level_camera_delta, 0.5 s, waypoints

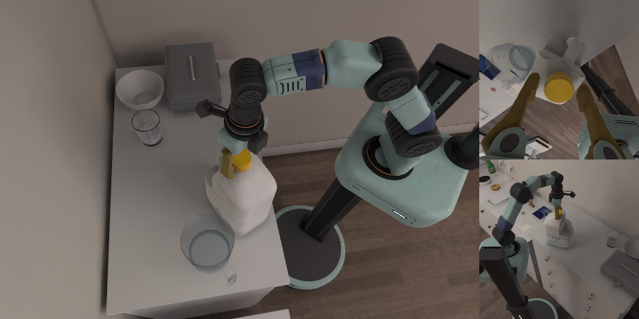R 26 564 316, 0 100 0, 68 0 73, 66. Camera 832, 4 87 49, 100 -4 0

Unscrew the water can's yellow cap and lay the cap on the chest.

R499498498500577500500
